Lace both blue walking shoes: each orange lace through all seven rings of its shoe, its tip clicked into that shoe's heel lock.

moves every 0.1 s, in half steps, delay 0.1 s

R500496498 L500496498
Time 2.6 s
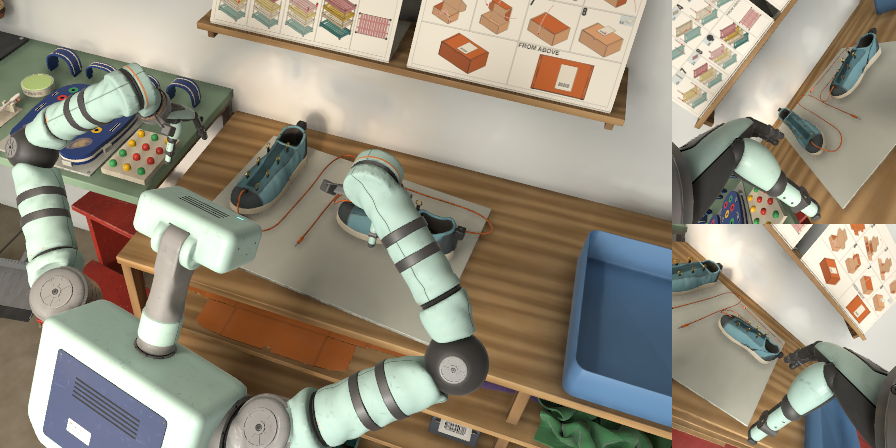C544 R532705458500600500554500584080t513490603i518589604m503590605e552701384 L437707511500600500446500416081t513510603i518411604m503410605e365706502

B504500502
B513499506
R500500502 B525497511
B536496516
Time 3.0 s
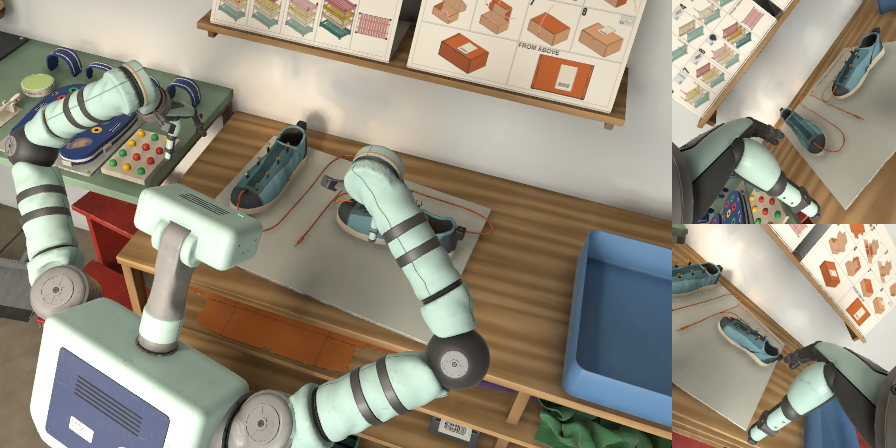C544 R533704461500600501553499585080t513490603i518589604m503590605e553701387 L437706513500600500447500415081t513510603i518411604m503410605e365706504

B545496519
B550496521
B551495522
B548495521
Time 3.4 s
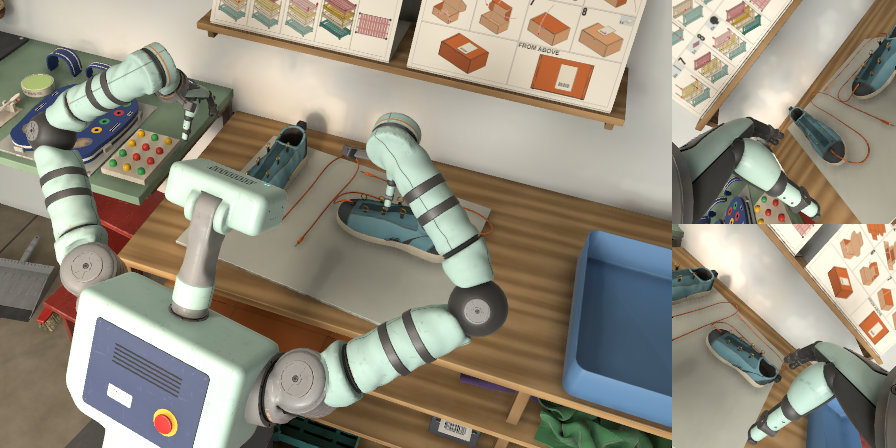C544 R540705486500600500548500588080t513490603i518589604m503590605e564701410 L442707532500600500452500412081t513510603i518411604m503410605e370707516

B541496519
B532497515
B521498509
hold
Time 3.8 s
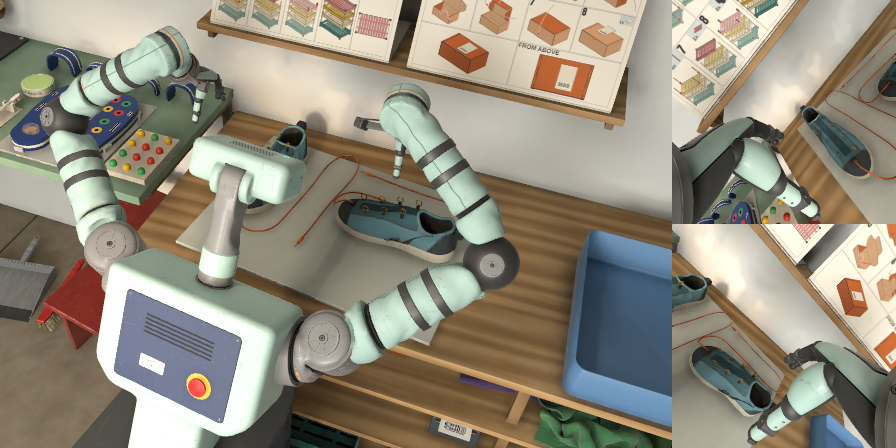C544 R545705506500600500543500590080t513490603i518589604m503590605e573701433 L443707546500600500457499410081t513510603i518411604m503410605e372706527

hold
L496494491
hold
L503502505
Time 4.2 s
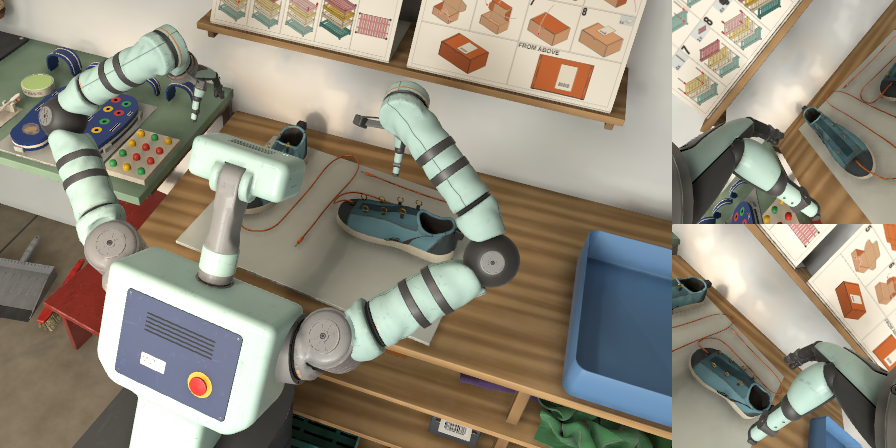C544 R544704505500600501543499590080t513490603i518589604m503590605e574700435 L443707545500600500457500410081t513510603i518411604m503410605e372706528

hold
hold
hold
hold
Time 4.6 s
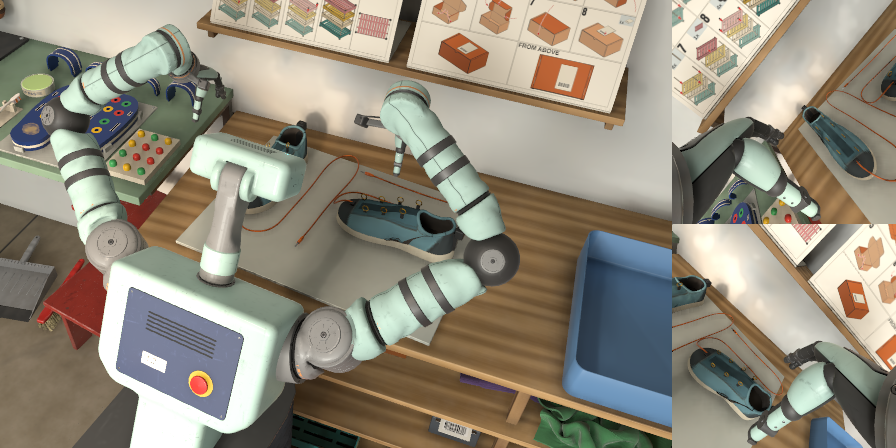C544 R545705506500600500543500590080t513490603i518589604m503590605e574701435 L443707546500600500457500410081t513510603i518411604m503410605e373706528

hold
hold
Ri499500500m500494500
Ri497500500m500472495
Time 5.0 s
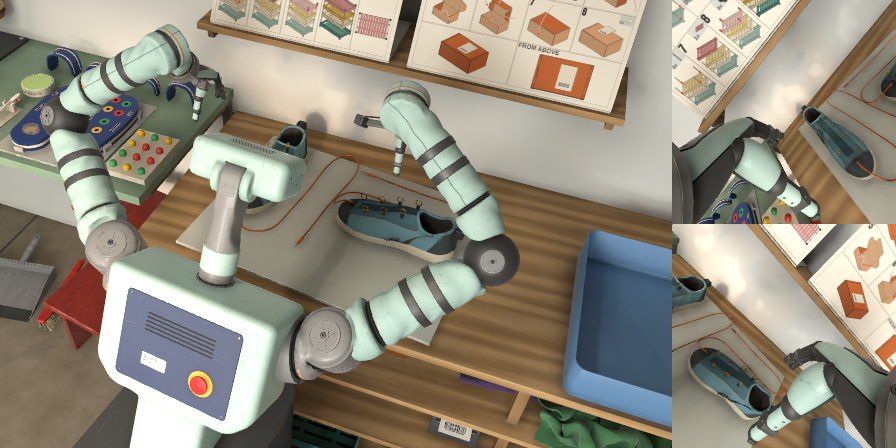C544 R545705506500600500543500590080t513490603i518589604m503589605e574701435 L443707546500600500457500410081t513510603i518411604m503410605e373706528

Ri496500500m501453477
Ri496500500m502457464
Rm503476467
Rm501492481
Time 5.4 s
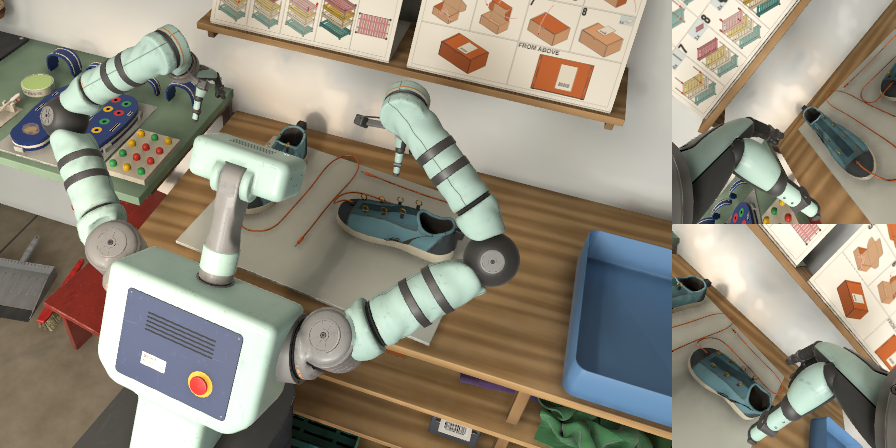C544 R545705506500600500543500590062t513490603i514589604m505540578e574701435 L443707546500600500457500410081t513510603i518411604m503410605e373706528

hold
Rm500499495
R498498500t500502501i500497501
R499508513500500502500t500508501i500492499
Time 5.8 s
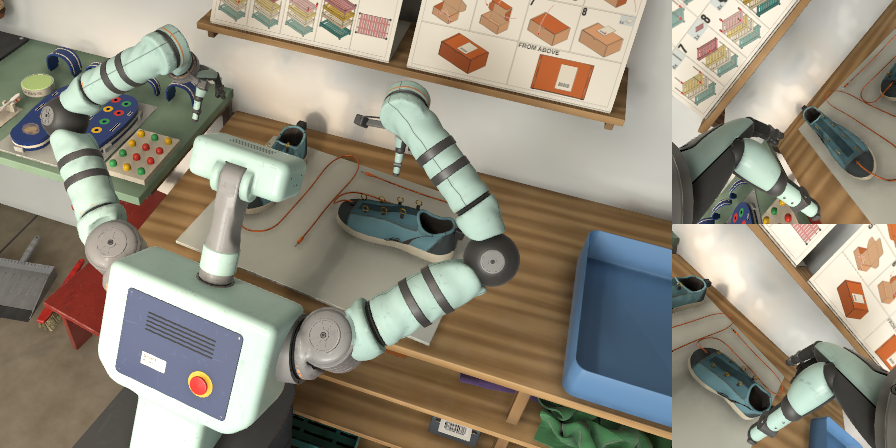C544 R545705506500600500543500590060t513490603i513587604m505536564e574701435 L443707546500600500457500410081t513510603i518411604m503410605e373706528

R498522527503500503500t500510498i500488493m500500499
R496536544503502505500t500512494i500488489
R493546559504502507500i500490488
R493554567504502507500i501490492
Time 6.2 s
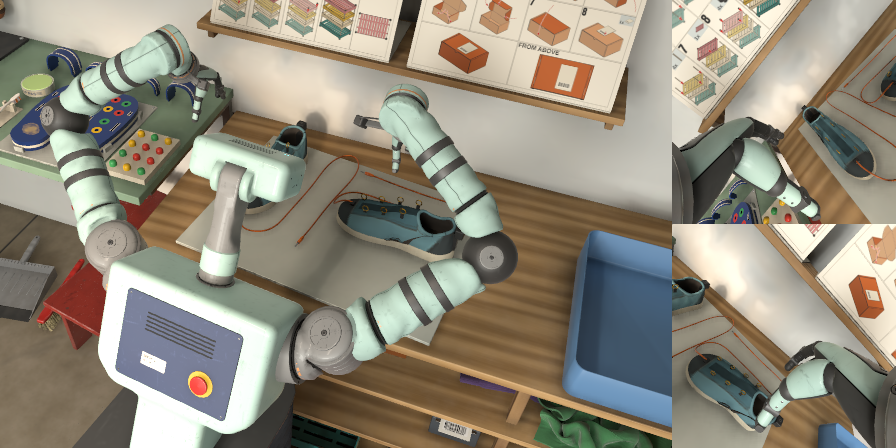C544 R544711514496600502544500590038t514503602i513572597m505536563e574703439 L443707546500600500457500410081t513510603i518411604m503410605e373706528

R493558571506502509500t497498492i501490496
R494558573506502509500i501491499
R494558573506502509500t499499488i501489500
R492560574506502509500t499506492i500495500
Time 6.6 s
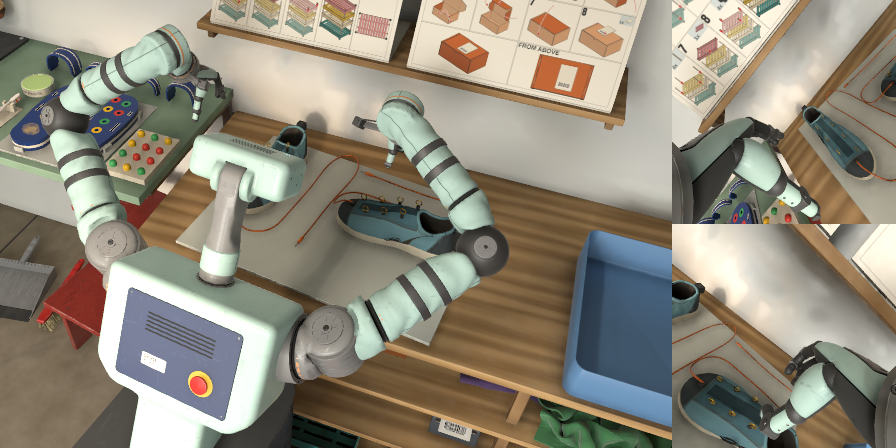C544 R543725531490599505545501589029t514507597i514560591m505536563e574710449 L443707546500600500457500410081t513510603i518411604m503410605e373706528

R492562576506502509500t500510495i500495500
R494560575506502507500t501510497i501496500
R494560573506502507500t501510499
R494562573506502507500t501510500i500498500
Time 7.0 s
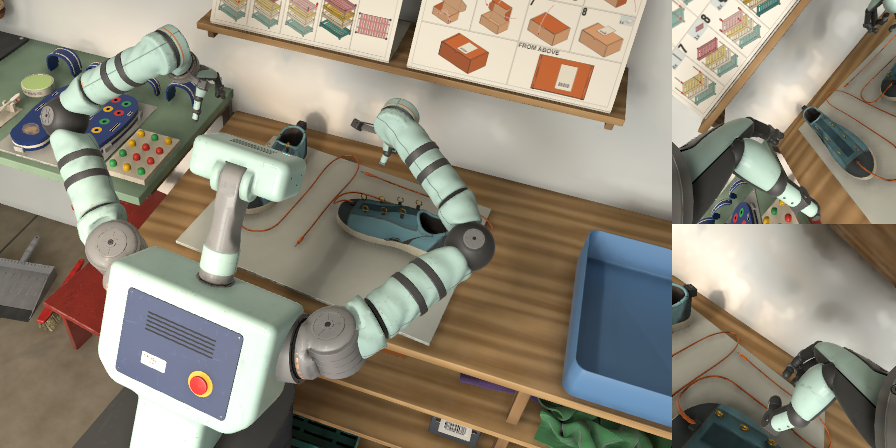C544 R541739548484598508546501589015t514517591i515554592m505536563e572719460 L443707546500600500457500410081t513510603i518411604m503410605e373706528

R496562573506502507500t501505500i500499500
R497564570505502505500t500502498i501494497m500500499
R497564570t500498500i500499500
R497562568504502501500t500503500i499501500
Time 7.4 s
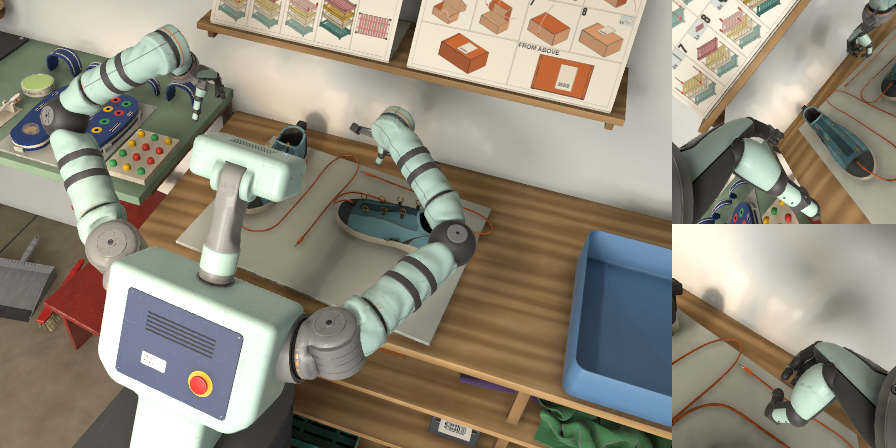C544 R541754565479597510547501588007t514523590i516550590m505536562e567729471 L443707546500600500457500410081t513510603i518411604m503410605e373706528

R498560564t500504499i500498499
R500552555t501511495i502491495m500500498
R499542543502500500500t500501500i500501501m500500501
R500530529i499505502
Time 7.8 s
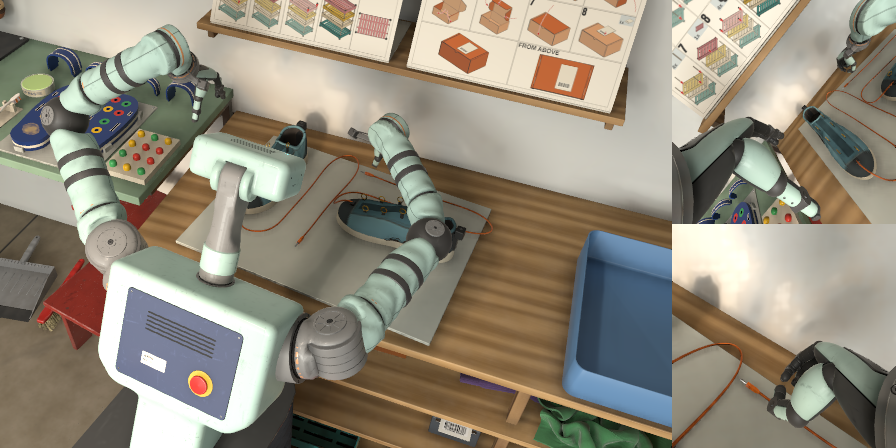C544 R541767578479597511548501588000t515530588i516546588m505536561e558736480 L443707546500600500457500410081t513510603i518411604m503410605e373706528

R500516518
R500506508
hold
hold
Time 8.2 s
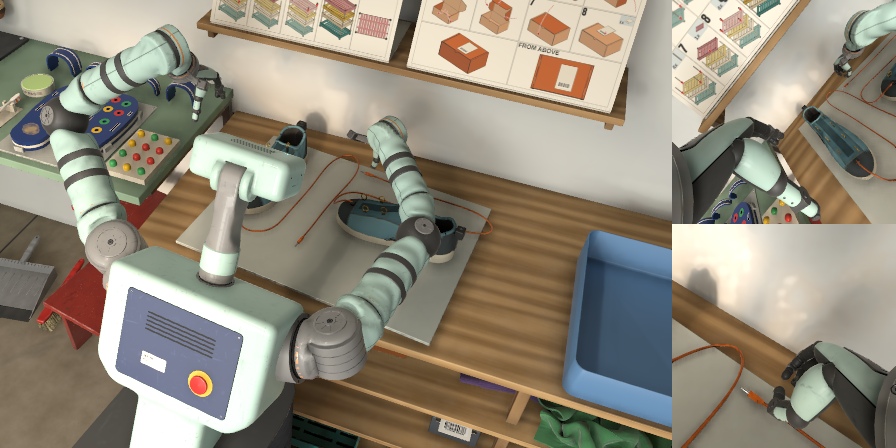C544 R540771583479597511548500588005t514526590i515552591m505536563e553739484 L443707546500600500457500410081t513510603i518411604m503410605e373706528

hold
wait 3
R501494494
R501492494
hold
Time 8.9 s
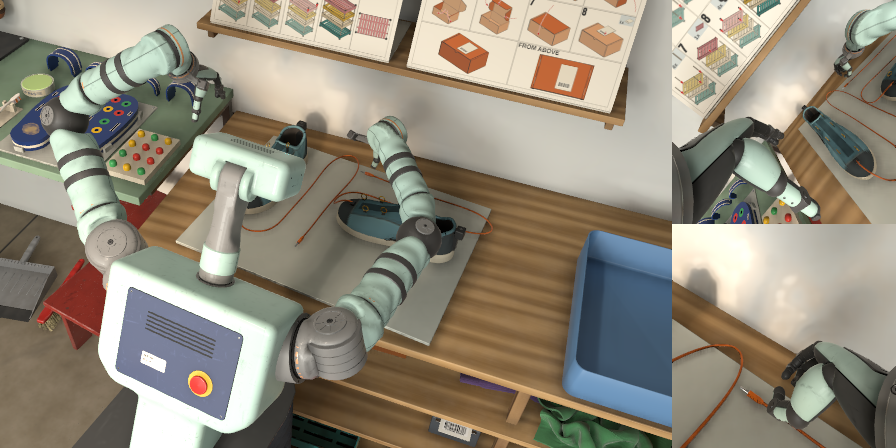C544 R541771582479597512548500588005t514526590i515553591m505536563e553739484 L443707546500600500457500410081t513510603i518411604m503410605e373706528

hold
hold
Re495488503
Re496472501
Re494466501
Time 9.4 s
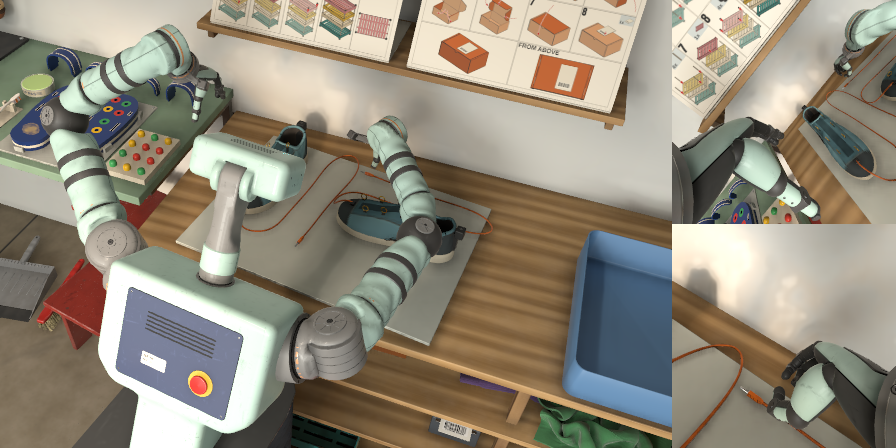C544 R541770582479597511548500588005t514526590i515553591m505536563e554738483 L443707546500600500457500410081t513510603i518411604m503410605e373706528

Re492466500
Re488466503
Re486472503
R501496496
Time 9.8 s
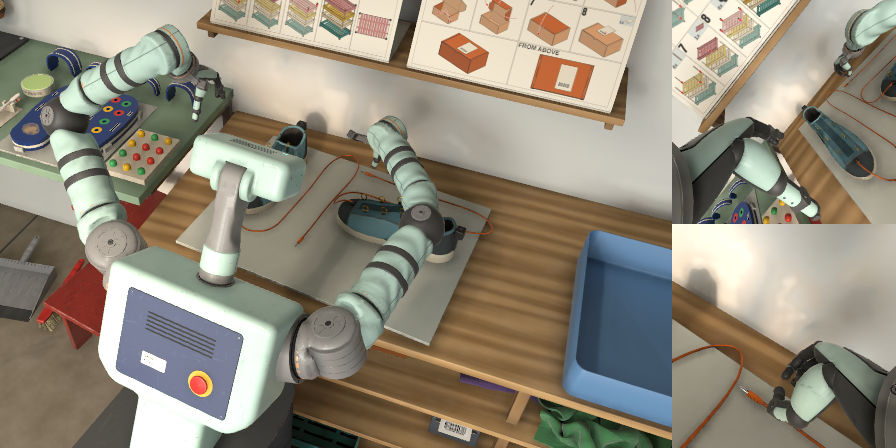C544 R540770582479597512548500588005t514526590i515553591m505536563e553729483 L443707546500600500457500410081t513510603i518411604m503410605e373706528

hold
hold
hold
R491512496500498500500
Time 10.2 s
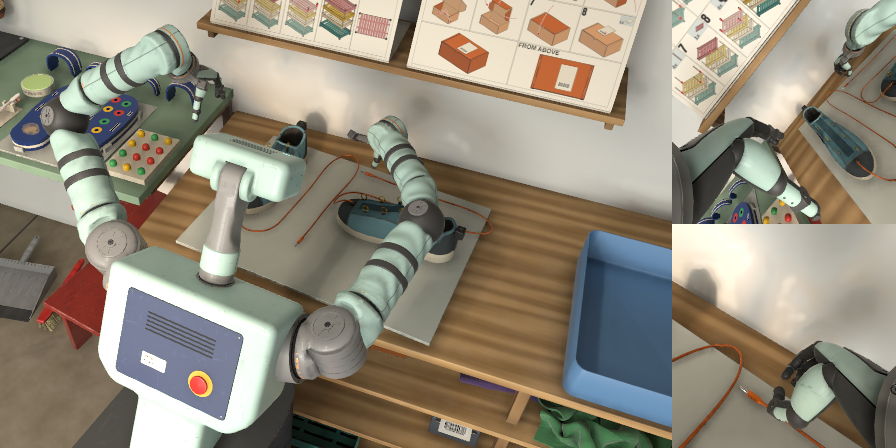C544 R541770582479597511548500588005t514526590i515553591m505536563e553727482 L443707546500600500457500410081t513510603i518411604m503410605e373706528

R482526494500496500500
R482528494500496500500
R487524495
R493520495500498500500
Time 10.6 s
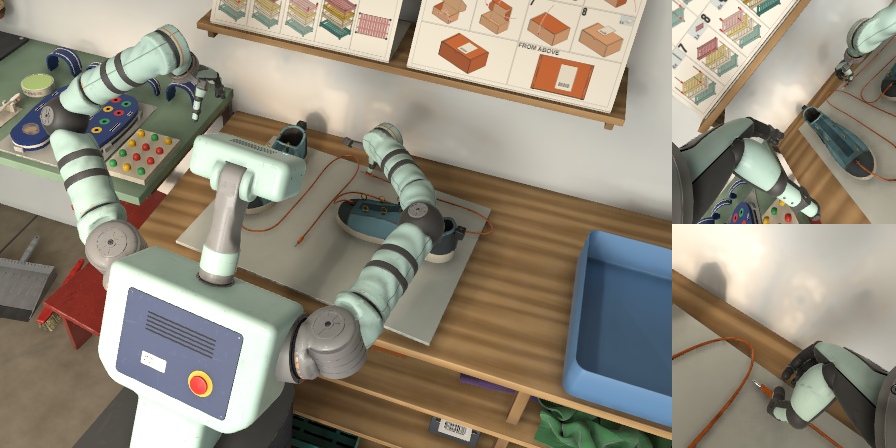C544 R537776582478597511546500589005t514526590i515553591m505536563e553729483 L443707546500600500457500410081t513510603i518411604m503410605e373706528

R497516495
R497514495e495508503
R499512496
hold
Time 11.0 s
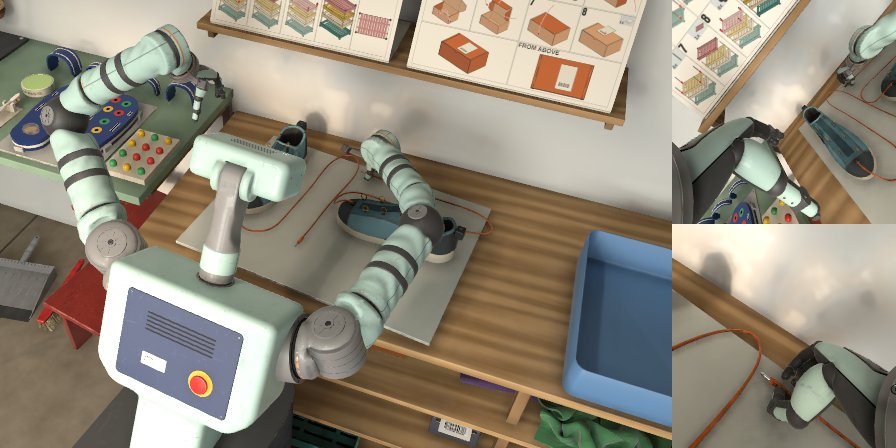C544 R537780582478597511545500589005t514526590i515553591m505536563e553730483 L443707546500600500457500410081t513510603i518411604m503410605e373706528

hold
Rt500504500i500498500
Rt500506500i500496500
Ri500496500
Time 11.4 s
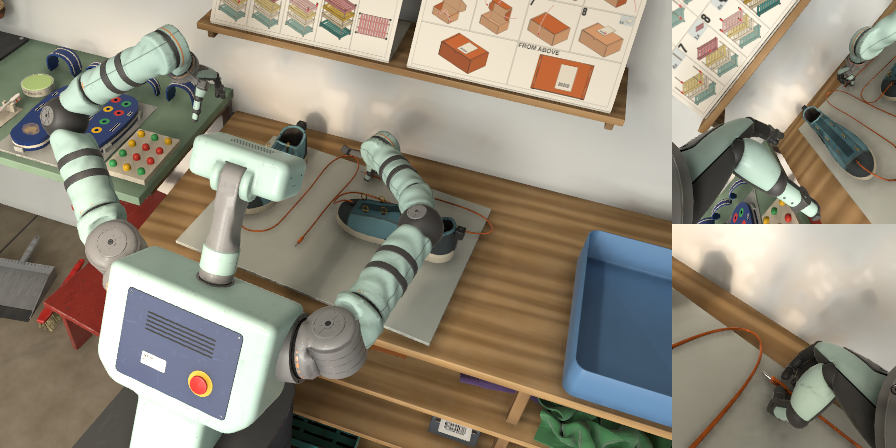C544 R537781582478597511545500589003t514528590i515552591m505536563e553730483 L443707546500600500457500410081t513510603i518411604m503410605e373706528

Ri500495500
Rt500502500i500495500
Rt500502500i500495500
Rt501503497i501496497m500500499
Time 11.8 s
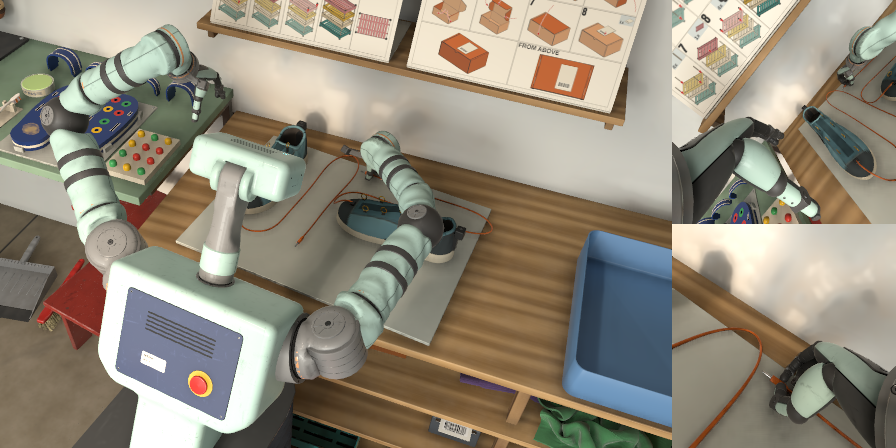C544 R537781582478597511545500589000t514532591i515547592m505536563e553730483 L443707546500600500457500410081t513510603i518411604m503410605e373706528

Rt502509493i502491493m500500497
Rt502514490i503487490
Rm500500497
Rt502515491i503486491m500500497
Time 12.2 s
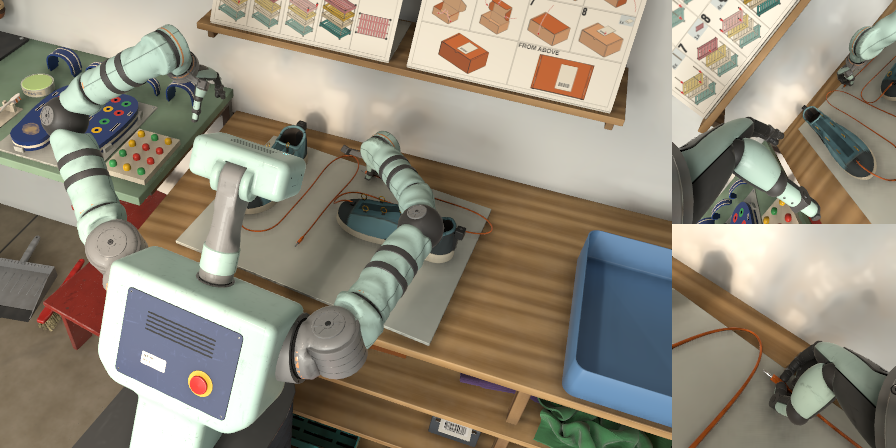C544 R537781582478597511545500589000t515532590i516547591m505536560e553730483 L443707546500600500457500410081t513510603i518411604m503410605e373706528

hold
Rm500500497
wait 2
Rm500500498
R499488496
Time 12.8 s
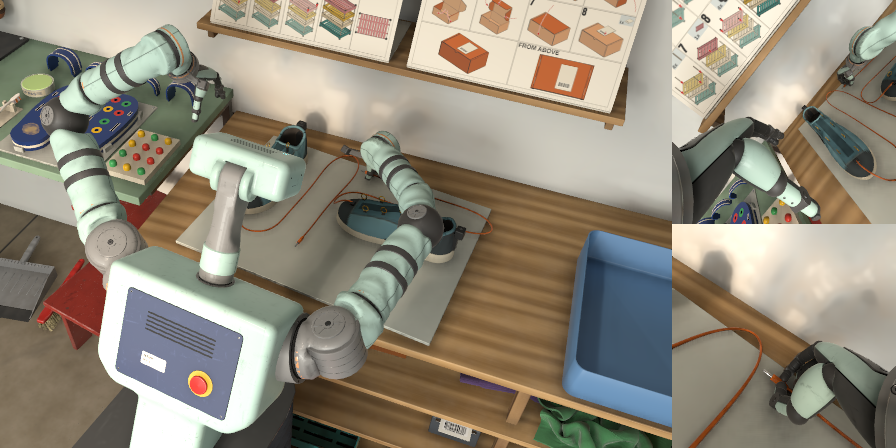C544 R537781582478597511545500589000t515532590i516547592m505536556e553730483 L443707546500600500457500410081t513510603i518411604m503410605e373706528

R499468496
R503448493m500501498
R505438487
R510430473
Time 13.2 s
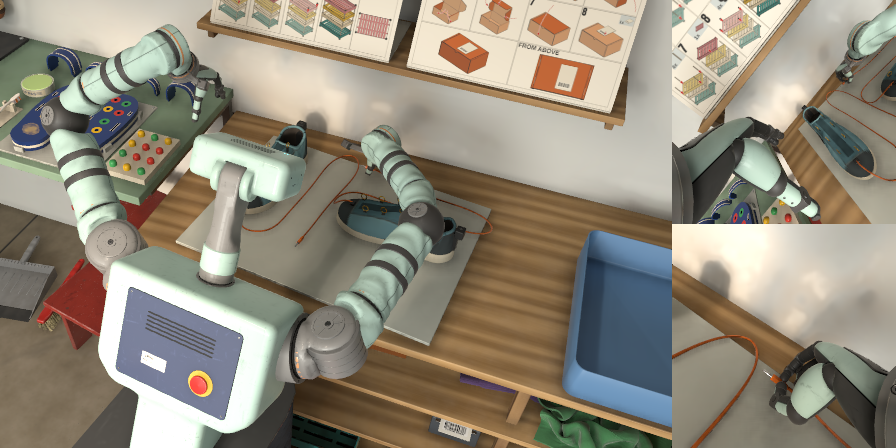C544 R537775581478597511545500589000t515532590i516547592m505537554e553728482 L443707546500600500457500410081t513510603i518411604m503410605e373706528

R519424457
R524420443
R530418434e538456449
R535420427
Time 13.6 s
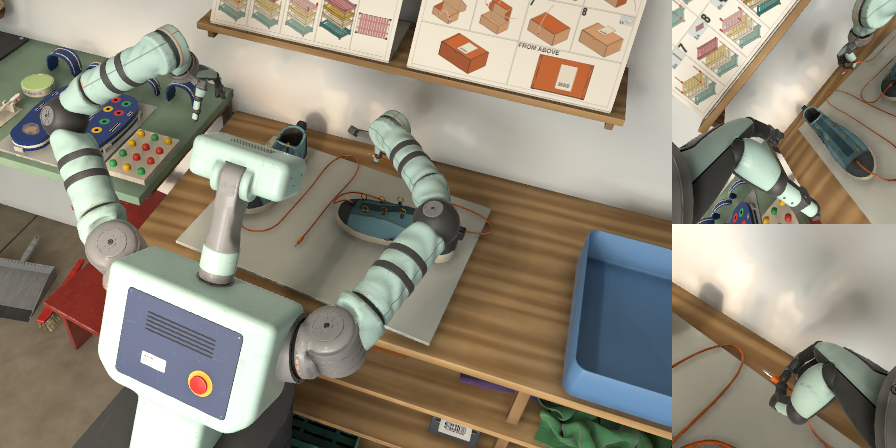C544 R540759573479597511545500589000t515532590i516547592m505537553e560719475 L443707546500600500457500410081t513510603i518411604m503410605e373706528

R537426420
R540438415
R545452408
R545464410
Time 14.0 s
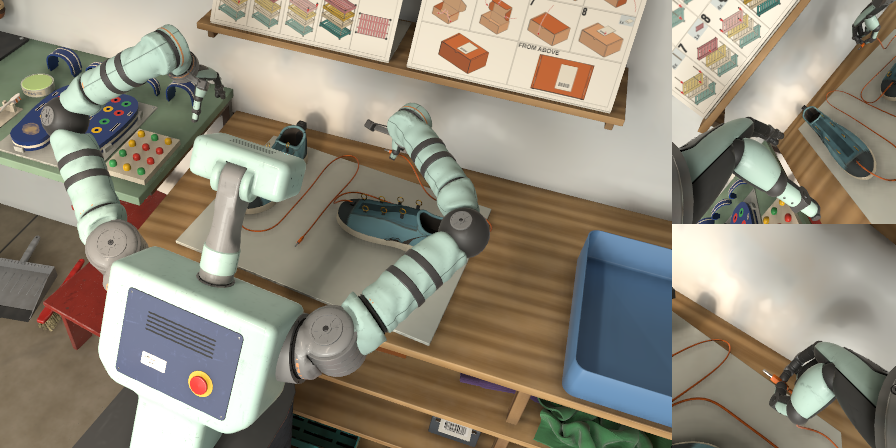C544 R548744556479597512545499589000t515532590i516547592m505537553e569711459 L443707546500600500457500410081t513510603i518411604m503410605e373707528

R541478419
R533486437
R523490458t501514492i503485489
R513492475
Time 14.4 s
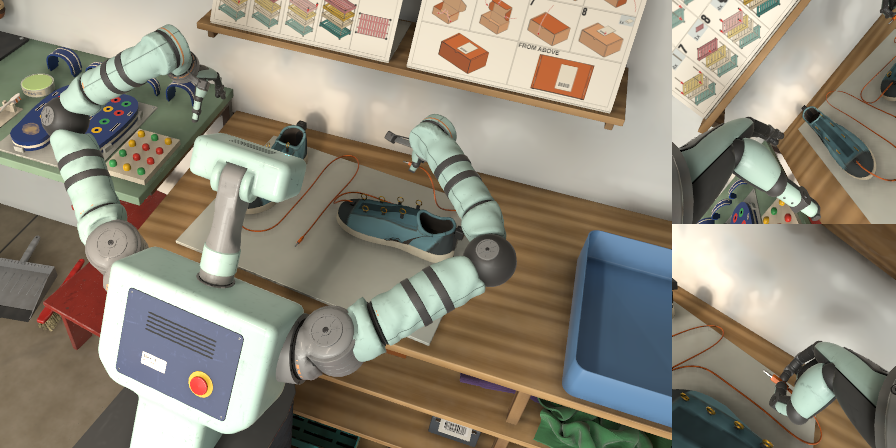C544 R557739539479597512545499589000t515532590i516547592m505537553e577711442 L443707546500600500457500410081t513510603i518411604m503410605e373707528

hold
R501498496
R499498496
hold
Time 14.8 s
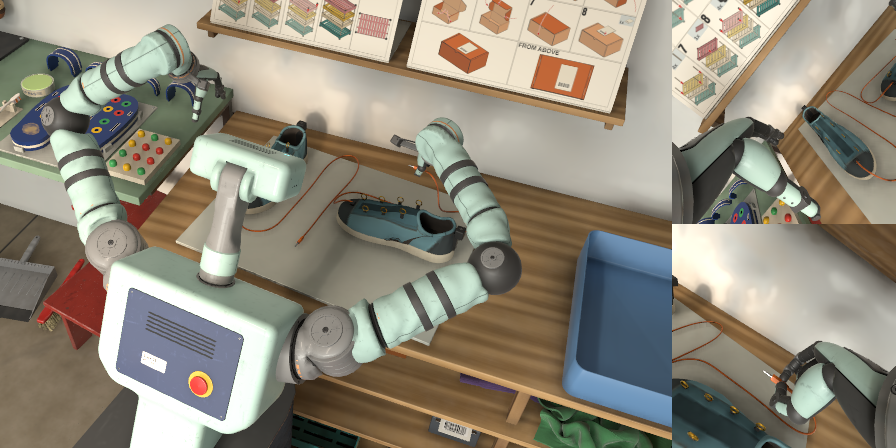C544 R559738536479597511545500589000t515532590i516547592m505537553e578711439 L443707546500600500457500410081t513510603i518411604m503410605e373707528

hold
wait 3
R498498500
hold
hold
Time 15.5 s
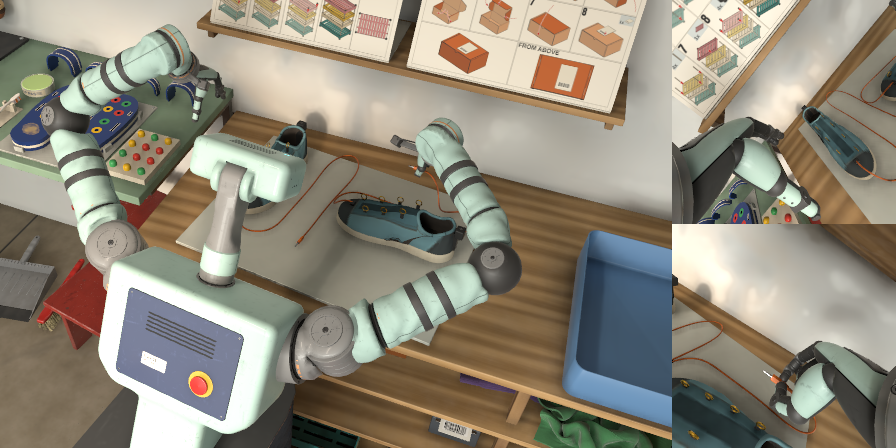C544 R559738536479597511545500589000t515532590i516547592m505537553e578711440 L443707546500600500457500410081t513510603i518411604m503410605e373707528

hold
R500498498e497496505 L500498498
Re497492503
R498498498e497490503 L500498498e496496501
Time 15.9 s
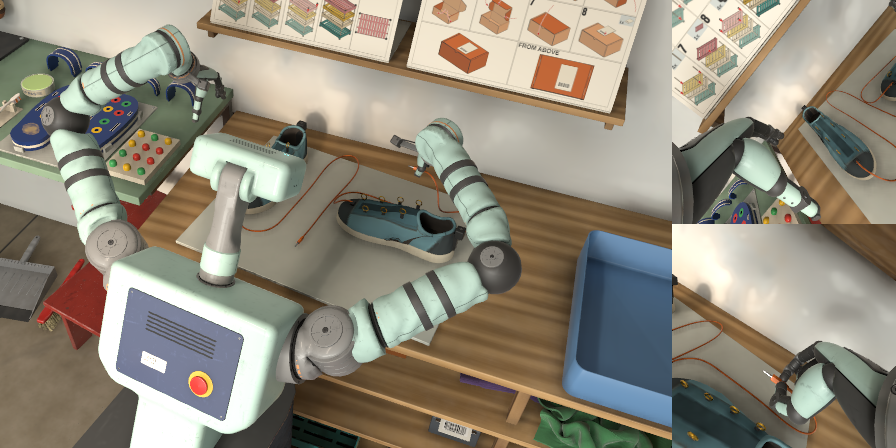C544 R559739536479597511545500589000t515532590i516547592m505537553e578710440 L443707546500600500457500410081t513510603i518411604m503410605e373707528

Re497486503 Le494492499
R500500498e495480503 Le491488498
Re494476501 L500500498e488486494
Re492472502 Le488482492
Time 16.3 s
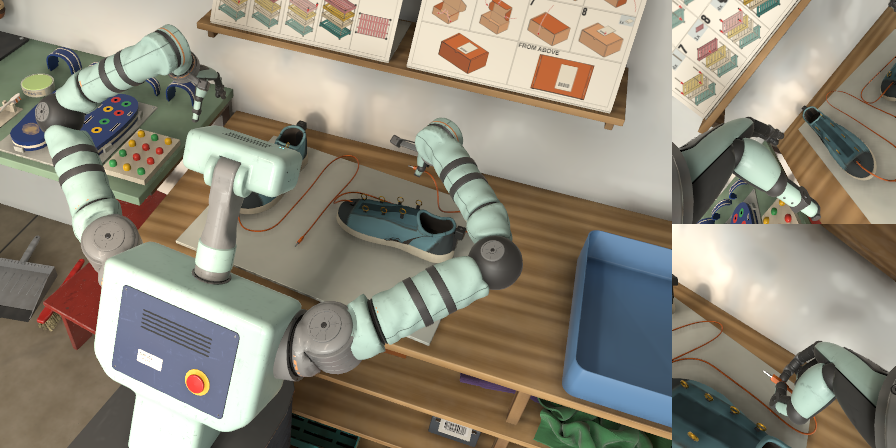C544 R559739536479597511545500589000t515532590i516547592m505537553e577707439 L443707546500600500457500410081t513510603i518411604m503410605e371704527

Re493472504 Le488480492
Re490466502 Le486476491
Re490466502 Le486474491
Re489466505 Le487472489
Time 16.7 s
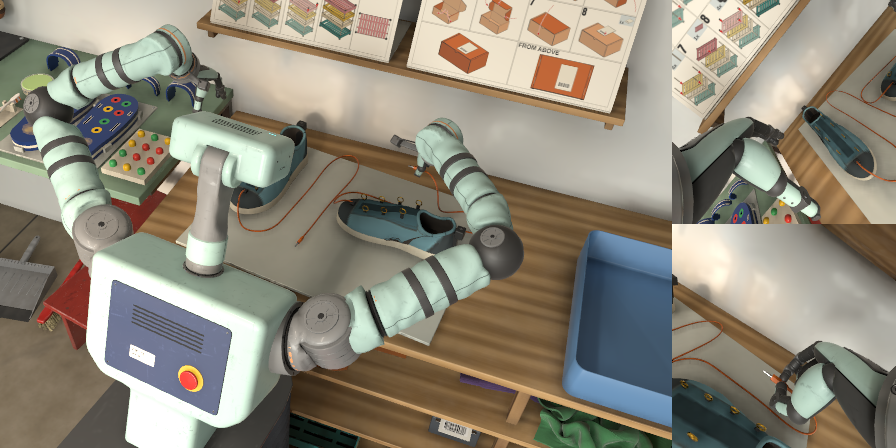C544 R559739537479597511545500589000t515532590i516547592m505537553e575699438 L443707546500600500457500410081t513510603i518411604m503410605e367699525

Re489470507 Le490474490
Re489474507 Le490476492
Re489468505 Le490472490
R499496496e487466507 Le492470490
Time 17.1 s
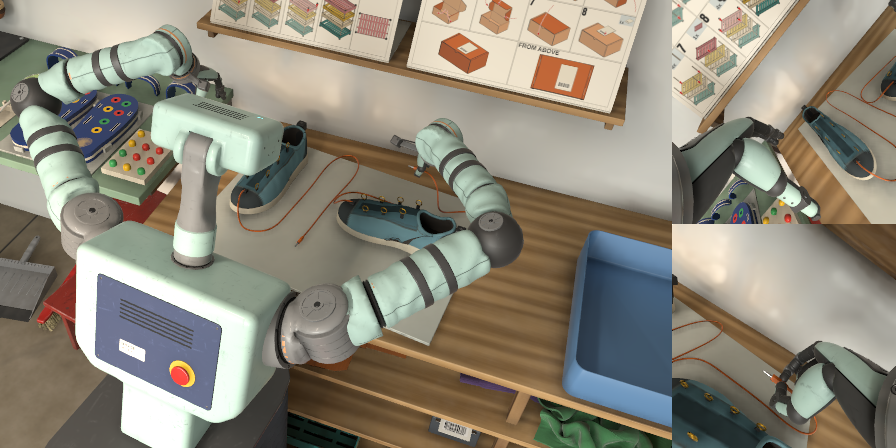C544 R559739537479597511545500589000t515532590i516547592m505537553e573692437 L443708546500600500457500410081t513510603i518411604m503410605e364692522

Re487470507 L497496497e492472490
Re488476509 Le494474491
R500498500e490482508 L500498498e497480495
Re491486506 Le499484496
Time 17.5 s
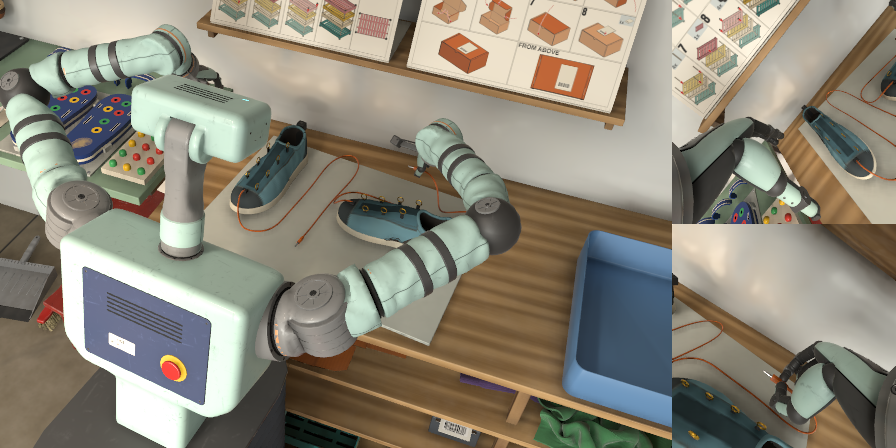C544 R559738536479597511545500589000t515532590i516547592m505537553e571684438 L443707546500600500457500410081t513510603i518411604m503410605e361685519

R500496498e493490506 L500496498e500488498
R499492496e493490504 Le502492498
L499494496
hold
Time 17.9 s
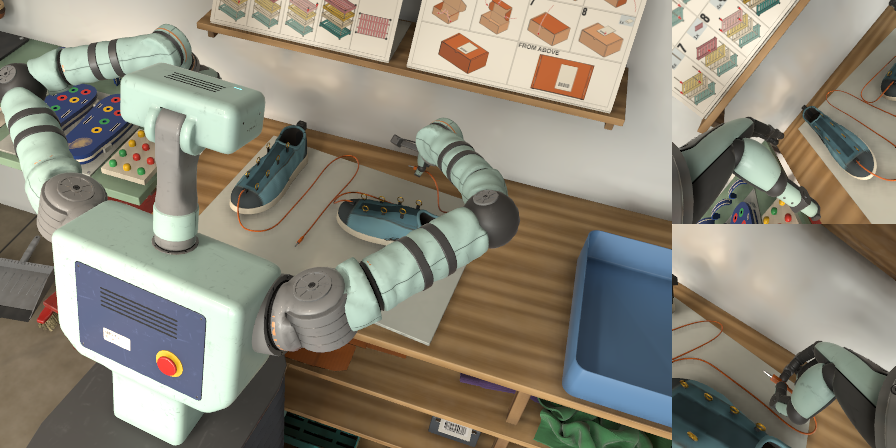C544 R559738536478597511545500589000t515532590i516547592m505537553e569681438 L443707546500600500457500410081t513510603i518411604m503410605e361682518

hold
Rt502513493i503485488
hold
hold
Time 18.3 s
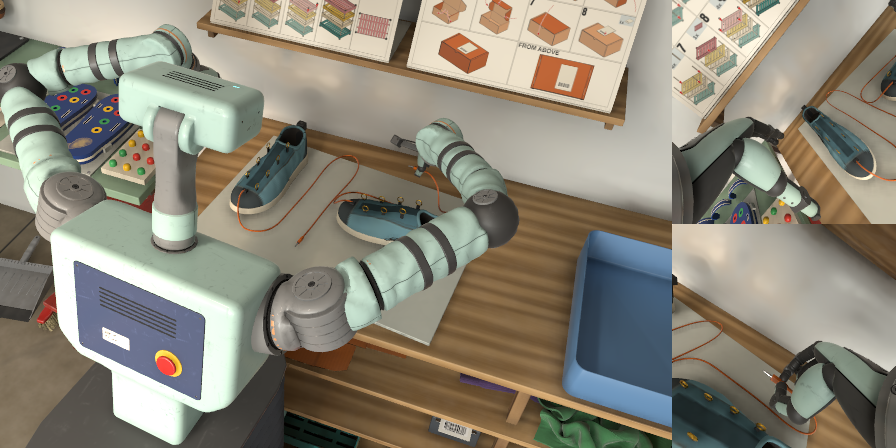C544 R559739537478597511545500589000t515532590i516547592m505537553e569681438 L443708546500600500457499410081t513510603i518411604m503410605e361682518

hold
hold
hold
B500497500
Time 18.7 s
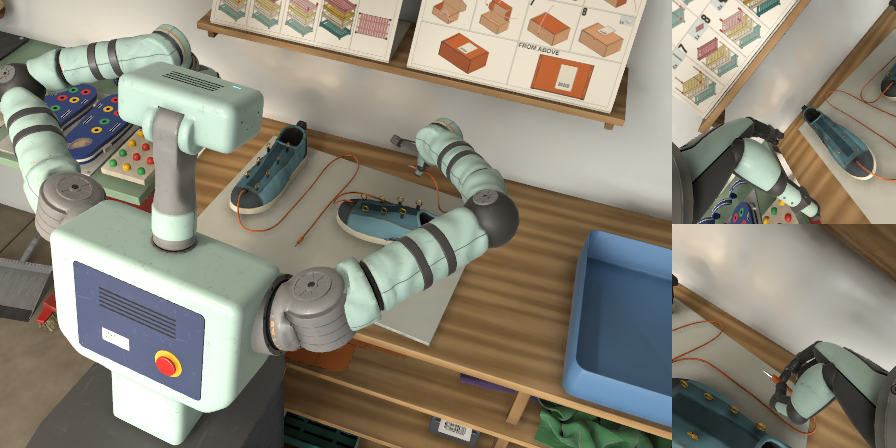C544 R559738536479597511545500589000t515532590i516546592m505537553e569681438 L443707546500600500457500410081t513510603i518411604m503410605e361682518

B499489500
B498476500
B497464500
B497453499
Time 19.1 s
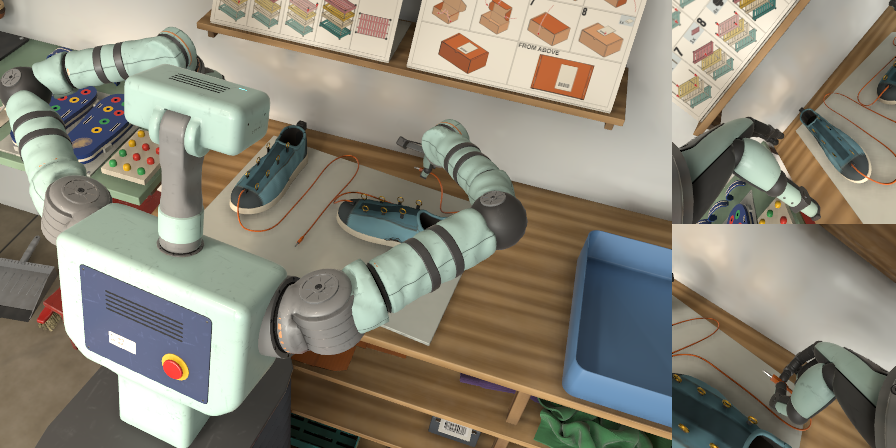C544 R564738534479597510545500589000t515532590i516546592m505537553e574681435 L448708544500600499457500410081t513510603i518411604m503410605e365682515

B496445499
R502498498 B496440499
B495439499
B495441499
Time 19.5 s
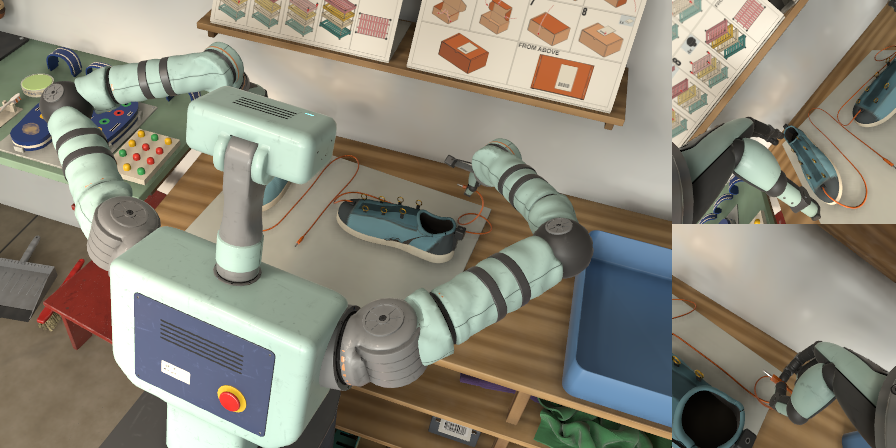C544 R587738520478597511545500589000t515532590i516546592m505537553e594681424 L472707530500600500457500410081t513510603i518411604m503410605e386682504

B496445500
B497452500
B497463499
B498475499
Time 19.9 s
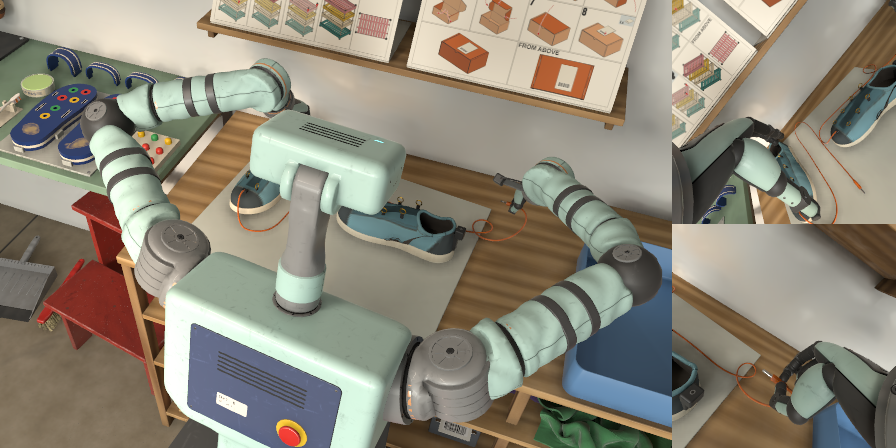C544 R608739508478597511545500589000t515532590i516546592m505537553e615681412 L493707518499600500457500410081t513510603i518411604m503410605e407682492

B499488500
hold
hold
hold
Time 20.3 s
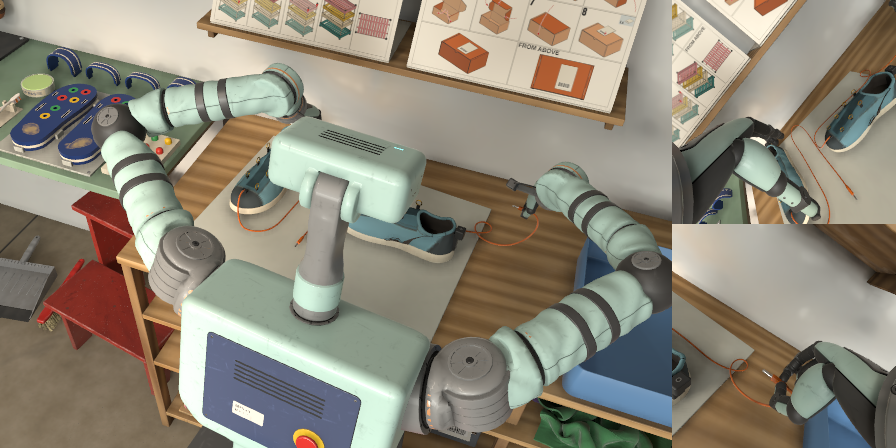C544 R611738506479597511545500589000t515532590i516546592m505537553e621681408 L496707517500600500457500410081t513510603i518411604m503410605e413682488

hold
hold
hold
hold
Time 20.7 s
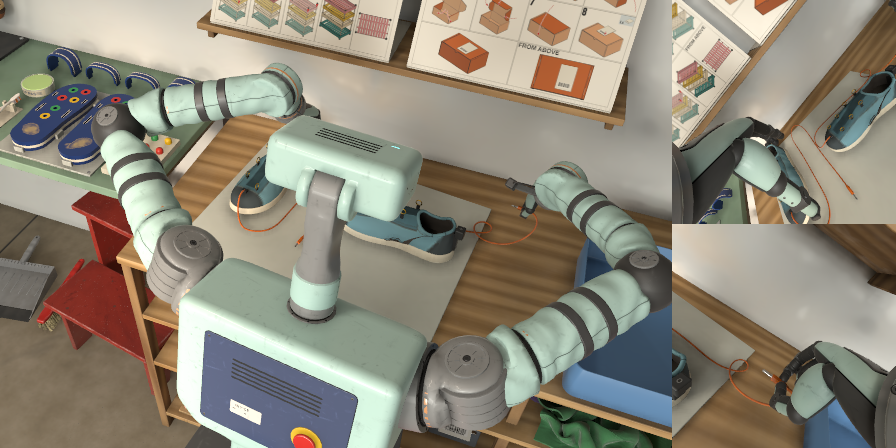C544 R611738506478597511545500589000t515532590i516546592m505537553e621681408 L496707517500600500457500410081t513510603i518411604m503410605e413682488

hold
hold
L514508499
L531522501
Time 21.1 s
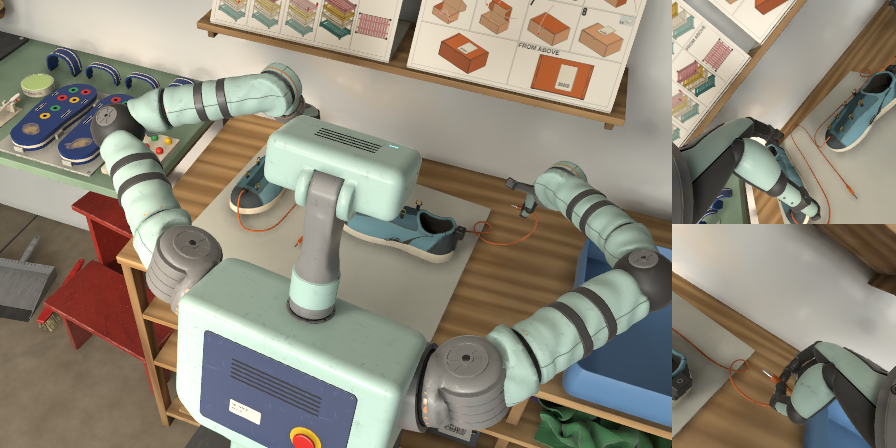C544 R611738506479597511545500589000t515532590i516546592m505537553e621681408 L496707517500600500457500410081t513510603i518411604m503410605e413682488

L548538506
L561550509500502500500
L570558509
L574562508
